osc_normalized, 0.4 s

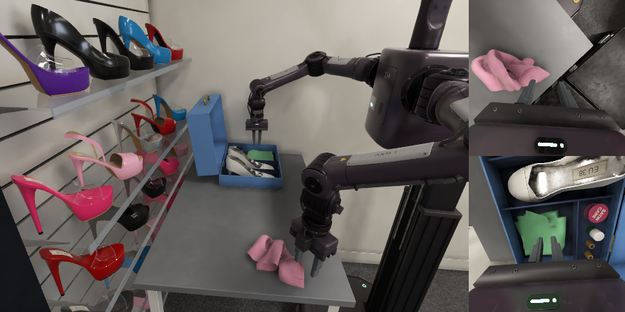R 536 -410 113, -6 0 -100, 100 7 -6, 15. L 329 345 82, 2 -3 -100, -68 73 -4, 46. Base. Camera 436 890 629, 15 -90 -42, -98 -18 2

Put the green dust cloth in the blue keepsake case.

[-0.254, 0.158, -0.305, -0.009, -0.074, -0.085, 1.00, -0.001, -0.002, 0.001, 0.000, 0.000, 0.000, 0.17, 0.000, 0.000, 0.000]
